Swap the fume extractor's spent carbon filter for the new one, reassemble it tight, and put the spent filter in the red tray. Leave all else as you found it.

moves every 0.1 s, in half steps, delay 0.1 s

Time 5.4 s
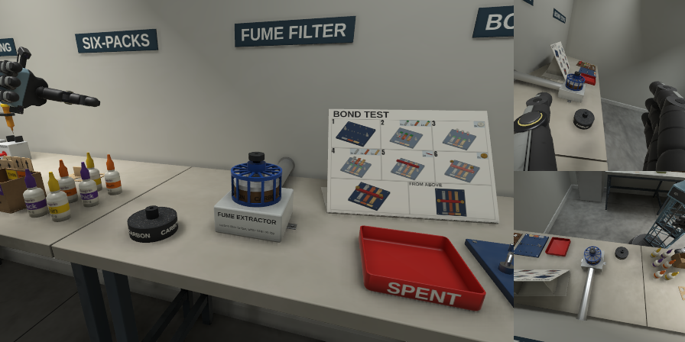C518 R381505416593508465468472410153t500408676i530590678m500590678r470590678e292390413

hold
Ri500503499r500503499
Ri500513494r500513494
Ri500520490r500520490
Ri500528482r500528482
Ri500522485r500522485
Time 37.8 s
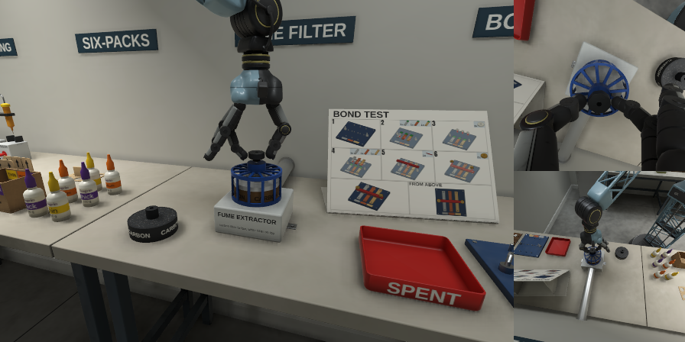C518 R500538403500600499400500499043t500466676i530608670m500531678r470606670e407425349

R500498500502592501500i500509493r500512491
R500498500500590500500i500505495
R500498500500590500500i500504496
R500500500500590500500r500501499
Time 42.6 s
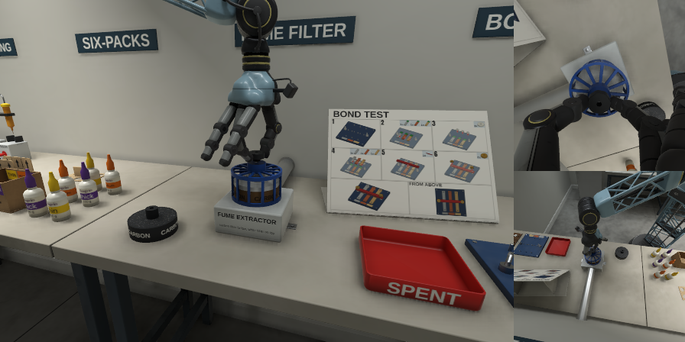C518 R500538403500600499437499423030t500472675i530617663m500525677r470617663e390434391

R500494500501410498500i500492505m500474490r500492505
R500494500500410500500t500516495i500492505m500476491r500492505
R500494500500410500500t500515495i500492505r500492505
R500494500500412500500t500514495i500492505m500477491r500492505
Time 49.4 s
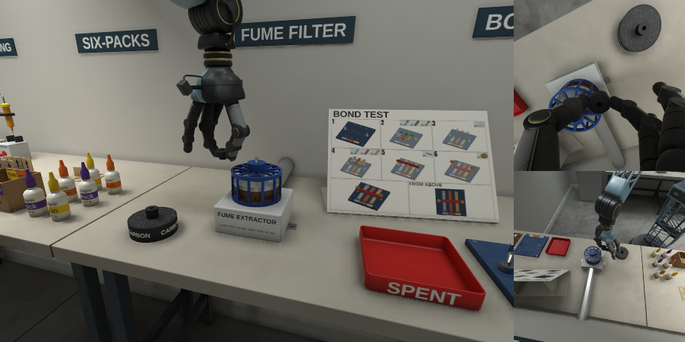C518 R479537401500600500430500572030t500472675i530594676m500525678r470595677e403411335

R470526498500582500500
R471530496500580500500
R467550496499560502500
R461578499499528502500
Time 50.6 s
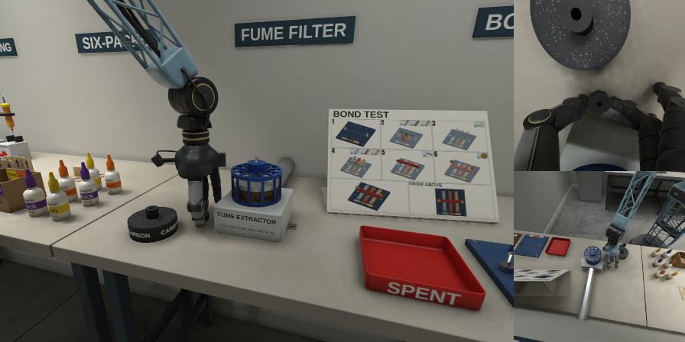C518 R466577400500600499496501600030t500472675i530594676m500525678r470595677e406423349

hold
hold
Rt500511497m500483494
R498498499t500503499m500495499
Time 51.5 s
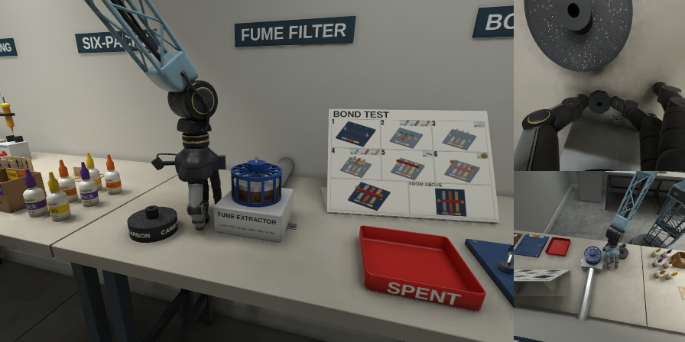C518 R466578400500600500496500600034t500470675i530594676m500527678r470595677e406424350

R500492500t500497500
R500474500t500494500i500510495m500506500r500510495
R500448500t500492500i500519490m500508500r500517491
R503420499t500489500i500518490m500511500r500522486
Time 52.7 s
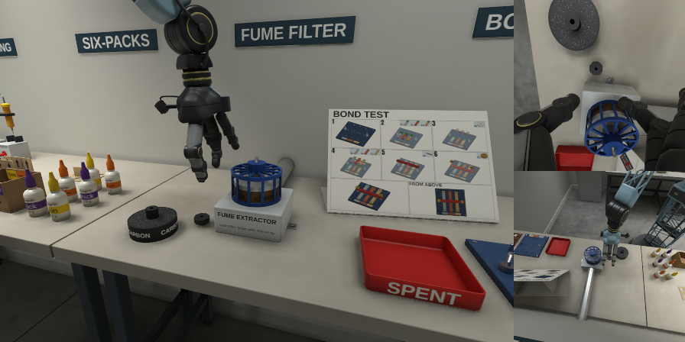C518 R473545399508600504525494597064t500455676i530624658m500542678r470625657e395401345

R516480498522570484500
R517482496526570485500
R520482498529570489500
R526482496531568489500
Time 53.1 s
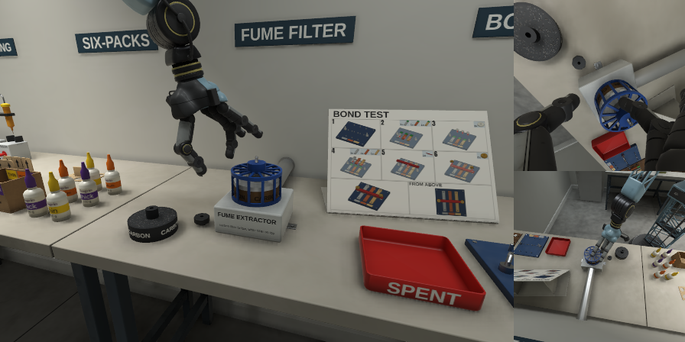C518 R476541399524596512568475569064t500455676i530624657m500542678r470625657e388394350

R528482497533566490500
R531482498536566492500
R533482499540566493500
R534486497542564494500
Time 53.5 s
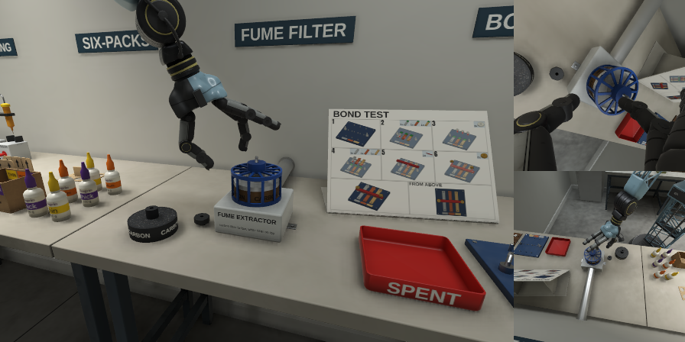C518 R482537399538591519589459520064t500455676i530624657m500542678r470625657e384390353

R529490499544562495500
R526494500545560496500
R526498500549558497500
R524502500551556498500
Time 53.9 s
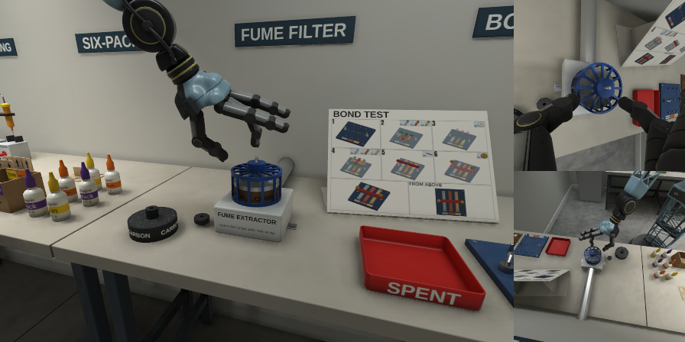C518 R489534399551582525584458465064t500455676i530624657m500542678r470625657e385390350

R523504501553554499500
R519508506555550500500e550538409
R515510505552544501500
R512508503541532500500
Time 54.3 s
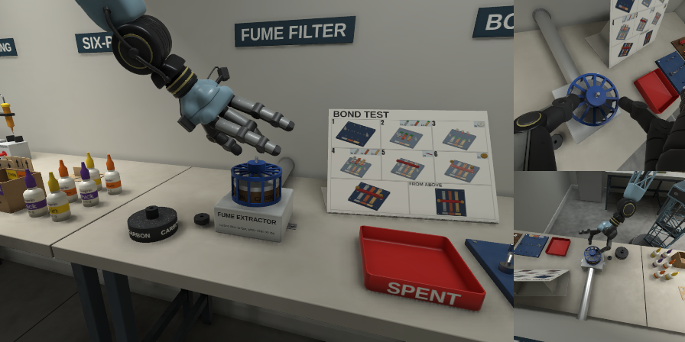C518 R494535400563571530560479423064t500455676i530624657m500542678r470625657e393395336

R508504501529520499500
R504502502513508499500
R500502500504502500500
hold
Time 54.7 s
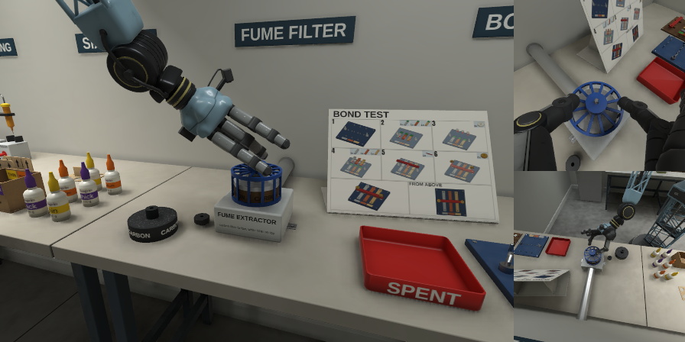C518 R496536400569565533546497411064t500455676i530624657m500542678r470625657e399402324

hold
R505518504t500503500m500497500
R508536508t500506500m500494500
R509546510t500509500m500491500
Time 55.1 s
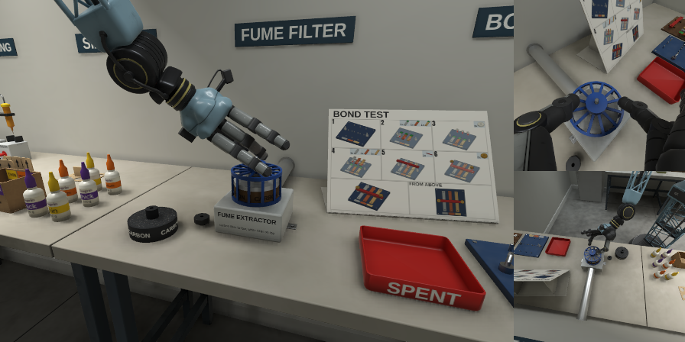C518 R496537401569564534546498411064t500455676i530624657m500542678r470625657e400403324

R509542510t500511500m500489500
R504524506501500498500t500508500m500494500
R501510503t500506499i500498502m500491498r500498502
Rt500515496i500495504m500478493r500494505
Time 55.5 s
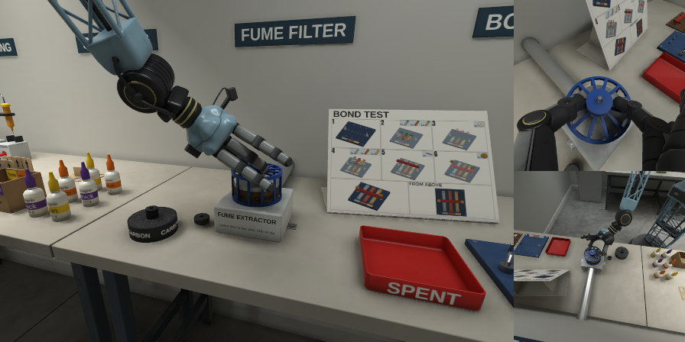C518 R498545402569564534546498411045t500465676i530624657m500533678r470625657e404410325

Rt500523493i500493506m500465487r500493506
Rt500524492i500492506m500464486r500493506
R501498503t500524492i500492506r500492506
R501480503i500492506r500492506
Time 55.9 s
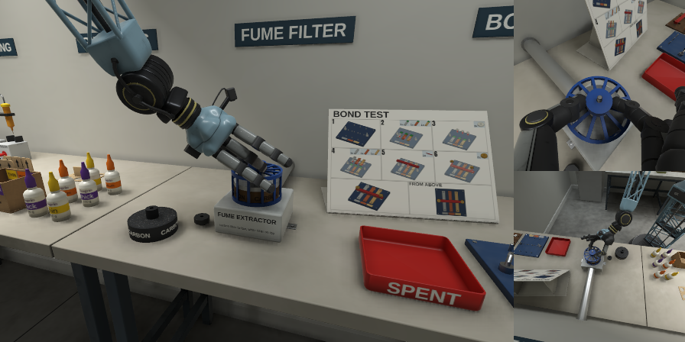C518 R498545402569564534546498411038t500468675i530618662m500529677r470618662e404410324

R501456503t500522493i500492505m500466487r500492506
R501426503i500492505m500467487r500492505
R501410503t500521493i500492505m500468488
R501404503t500520494i500492505m500469489r500497502
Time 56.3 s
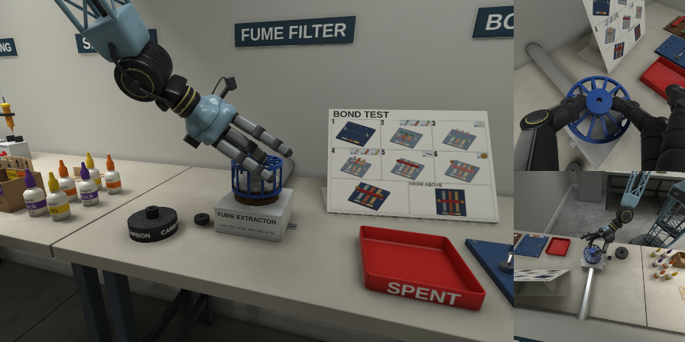C518 R498538402569564534546498411037t500468675i530609668m500529677r470610669e400404325

R497406501i500492504r500496502
R492414503500498500500t500519494i500492504m500470489r500495503
R482426512500496500500i500493504m500471489r500497502
R458452527m500472490r500497501
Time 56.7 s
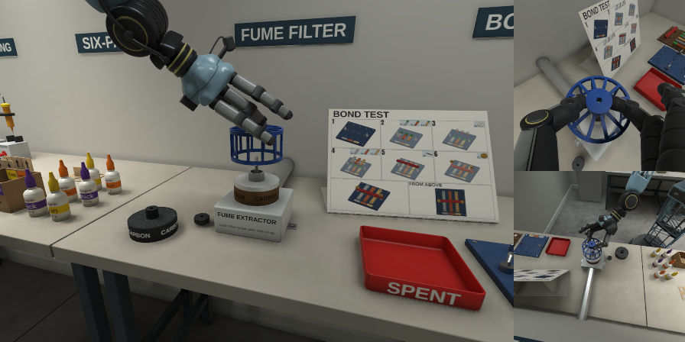C518 R497519403569564534546498411037t500468675i530599674m500529677r470603673e390390327

R433478543500496500500t500518494
R416506553m500473490r500499500
R413526554500498500500t500518495r500497501
R413542556500496500500r500495502
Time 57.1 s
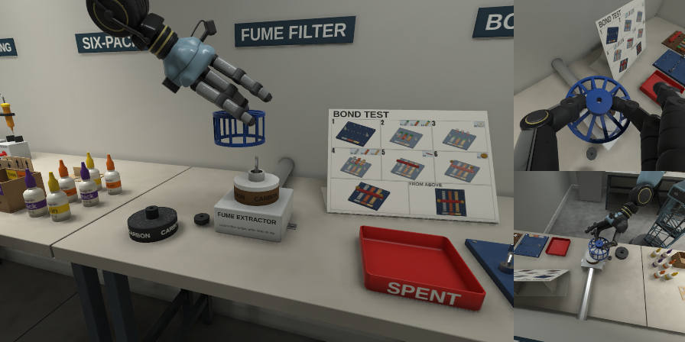C518 R485513411568564536549498413038t500468675i530595676m500529677r470600674e383383331

R416550553
R423562547499496502500
R432574542499496502500
R443590536500496500500t500517495m500474491r500499501
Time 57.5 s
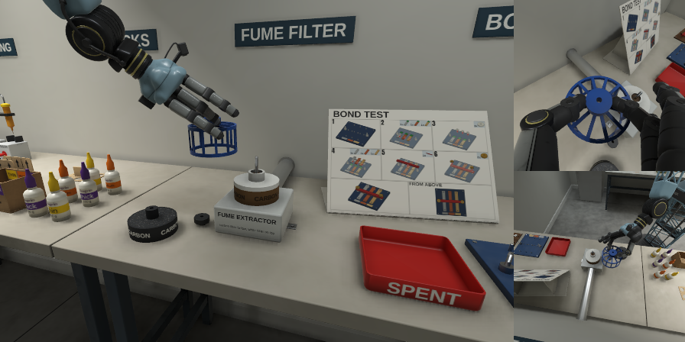C518 R468523422567564538551498414038t500468675i530595677m500529677r470596676e385386337

R458598527500496500500
R471606518
R483606510500496500500m500475491
R489598504
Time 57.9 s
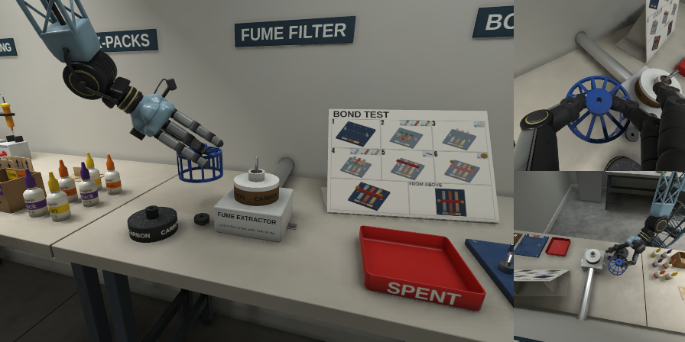C518 R458543428566564539553497415038t500468675i530595677m500529677r470595676e395400343

R496584500
R498560499502498501500
R501540498
R501518498
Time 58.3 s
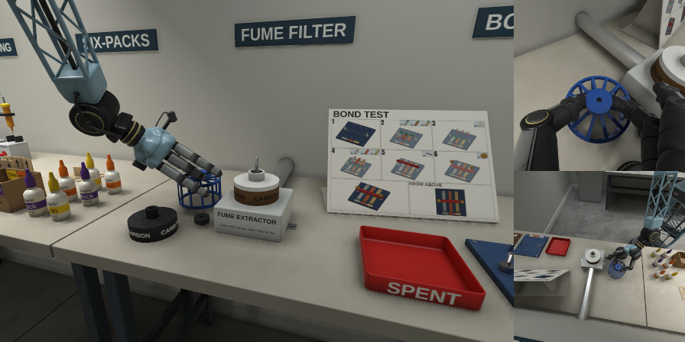C518 R457561429565564540554498416038t500468675i530595677m500529677r470595677e404416345

hold
hold
hold
R501504498t500513496m500480494
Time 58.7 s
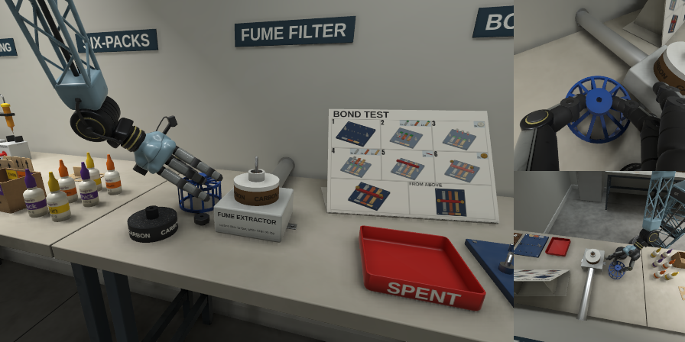C518 R457562429565564541555498416038t500468675i530595677m500529677r470595677e405417345

Rt500504499m500493499
Rt500499500m500501500
R500502500
Rt500499500m500501500
Rt500499500
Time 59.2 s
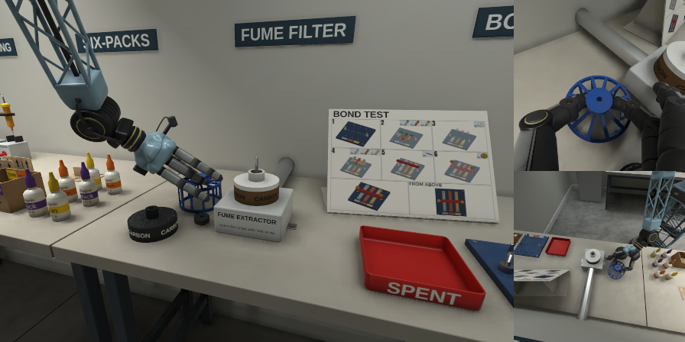C518 R457563429565564541555498416041t500467675i530595677m500531677r470595677e405417344

Rt500497500m500502500
R501496498t500497500
R501482498498500499500t500493500i500510495m500506500r500510495
R499466497t500492500i500517491r500517491
R495456496500502500500t500495500i500522486m500505500r500517490
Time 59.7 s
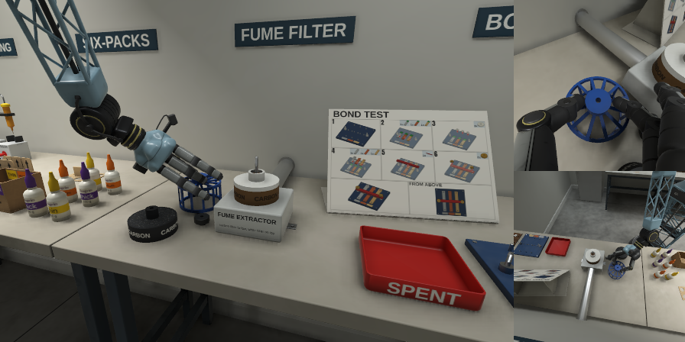C518 R457560428565564541555498416049t500462675i530599675m500534678r470599675e404416344

R498450484499506502500t500498500i500519487r500514490
R514438469499508502500i500511491r500510492
R532430457498508504500t500501501i500508493r500512490
R551436448498508504500i500504496
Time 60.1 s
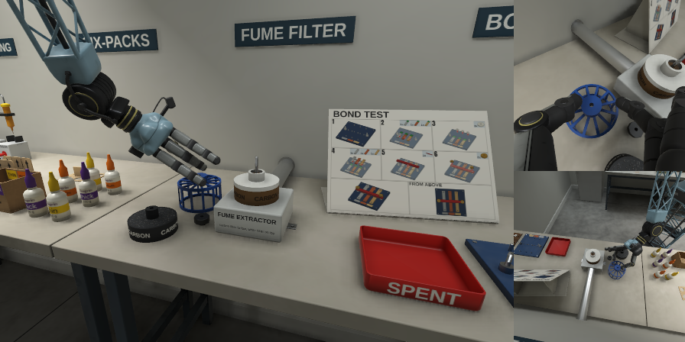C518 R458549424566565538551498414056t500459675i530620661m500538678r470617663e399406342

R567446446499508502500i500505496r500506495
R576458446499508502500i500508493
R582466446499508502500i500505496
R586476448497508501500
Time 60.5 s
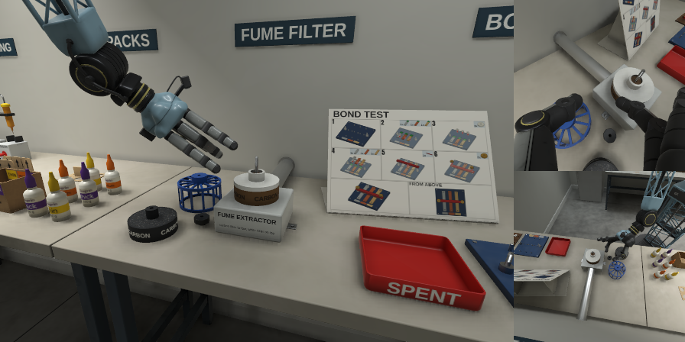C518 R472538412567566533546498411055t500460676i530624658m500538678r470624657e394397335

R590490454497508501500
R588512462498510504500
R577534472498510504500
R559552489499508502500
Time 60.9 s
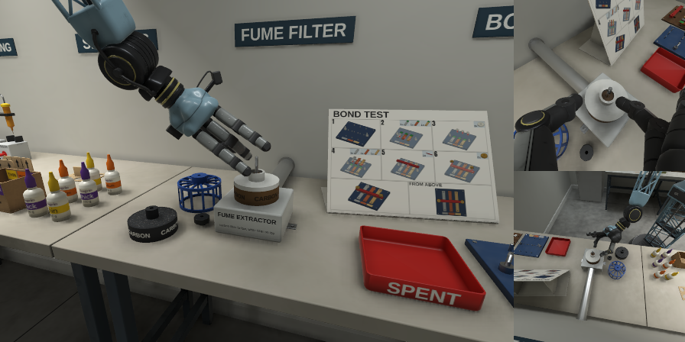C518 R491538403567568528540498409055t500460676i530624657m500538678r470624657e395398333

R539554500498508499500
R521546502
R506530502
R500514500
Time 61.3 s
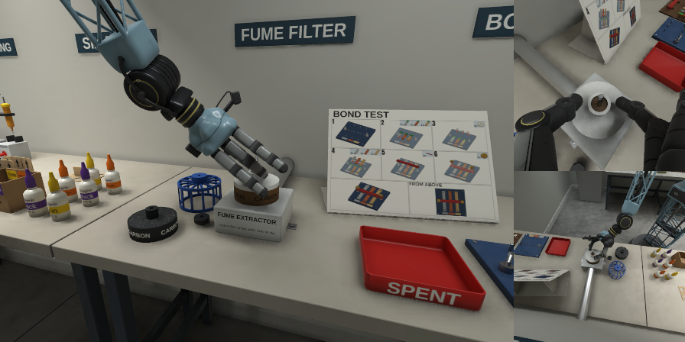C518 R498548403568569525537497407055t500460676i530624657m500538678r470624657e401407337

hold
hold
hold
R498502499t500503500m500498501
R497506501501502503500t500507500m500494501
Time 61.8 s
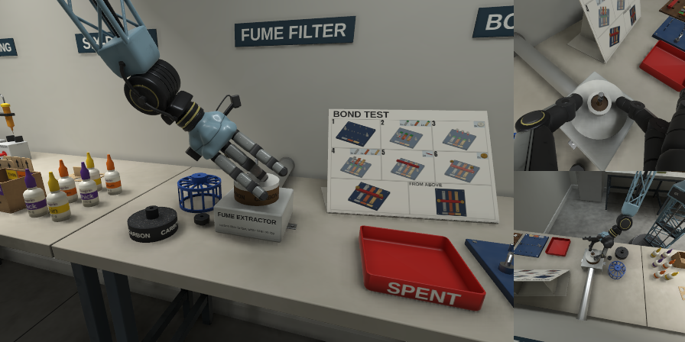C518 R498550403569568525537497407055t500460676i530624657m500538678r470624657e402409337

Rt500510500m500491501
Rt500506500m500494500
Rt500506500m500494500
Rt500504499m500493498
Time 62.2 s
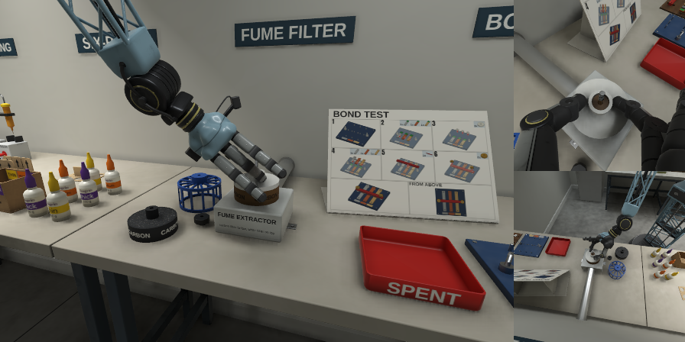C518 R498550403568569525536498407041t500467676i530624657m500531679r470624657e402409338

Rt500510497i500496503m500485495r500495505
Ri500493506m500485495r500493506
Ri500493506m500488497r500493506
R500500500i500492506r500492506
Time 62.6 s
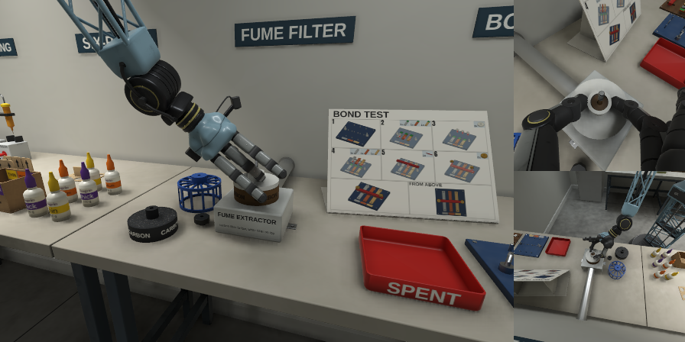C518 R498550403568569525536498407034t500470675i530621660m500527677r470621660e402409338

Rt500507498i500507494r500508493
Ri500509492
hold
hold
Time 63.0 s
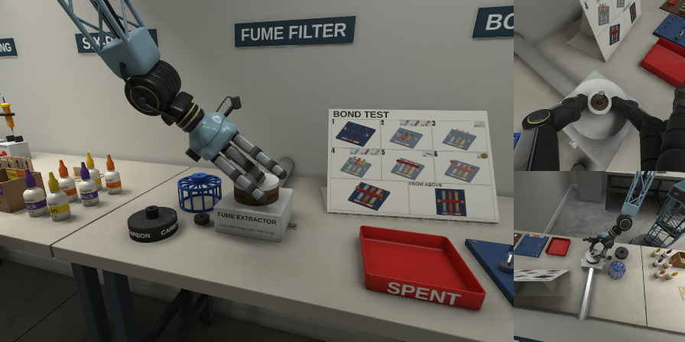C518 R498550403568569525536498407034t500470675i530623659m500528678r470623659e402409338

Ri500505496
Ri500505495
Ri500504496
hold
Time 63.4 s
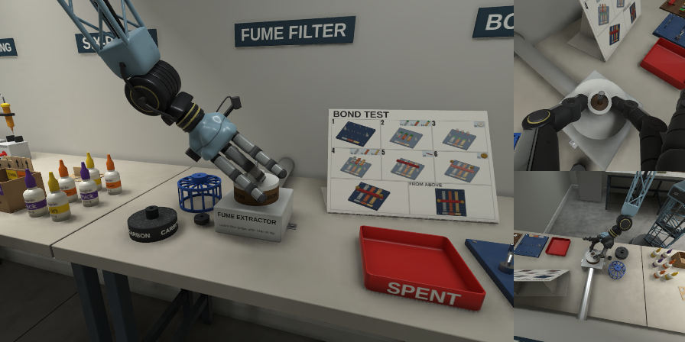C518 R498550403568569525536498407034t500470675i530626656m500528678r470626656e402409338

hold
hold
R500478500
R500452500
R500426500
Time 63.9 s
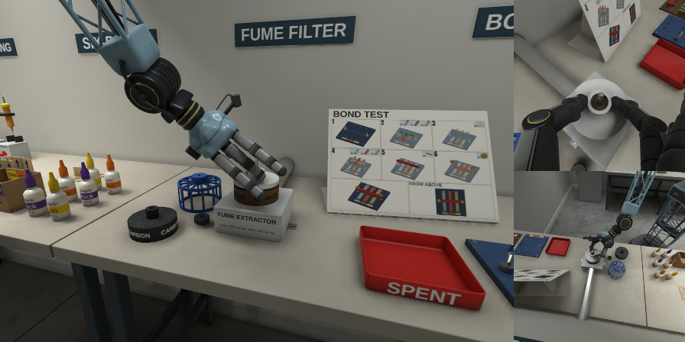C518 R498548403568569525536498407034t500470675i530628654m500528678r470626656e401408338

R497414501
R498406506500498500500
R494406515500496500500
R489426536500494500500
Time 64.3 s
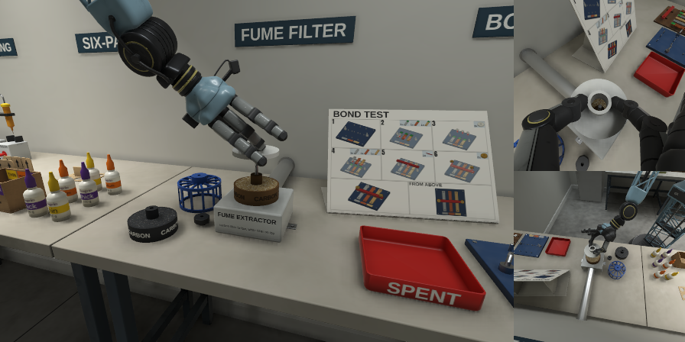C518 R498530403568569526537498407034t500470675i530628654m500528678r470626656e393396339

R480452561498494499500
R472488586498494499500
R466512599
R465534600500496500500
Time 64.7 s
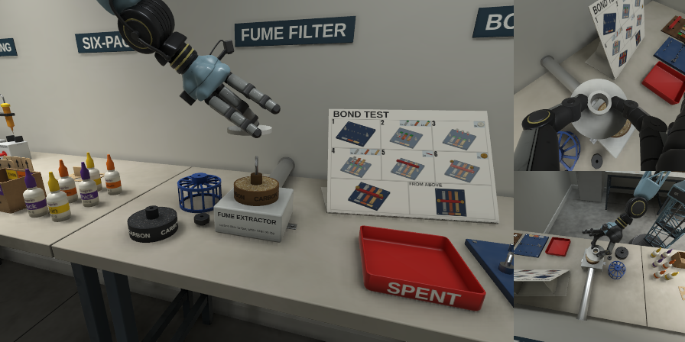C518 R493522417567569528541498409034t500470675i530628654m500527678r470626656e385389348

R465544600500496500500
R467546597500496500500
R466546599500496500500
R466546599500494500500
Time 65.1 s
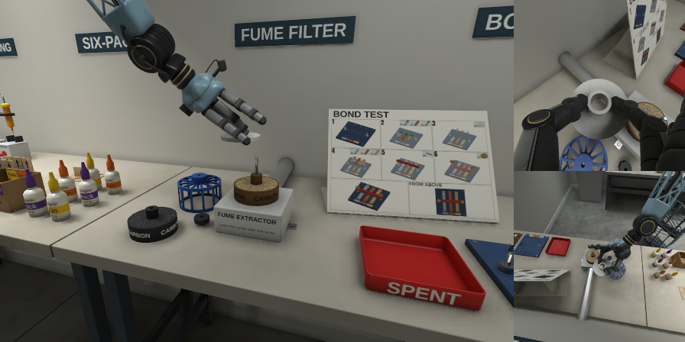C518 R486531438566569530543498410034t500470675i530628654m500527678r470626656e384396363

R468550595
R469554591500496500500
R468560589501496498500
R472572579501494498500
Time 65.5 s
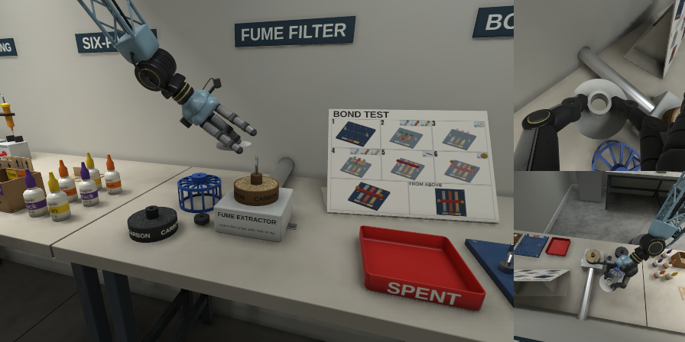C518 R480542458565569532546498411034t500470675i530628654m500527678r470626656e383406378

R475584568500494500500
R481594555500494500500
R484600541
R492596525503496499500
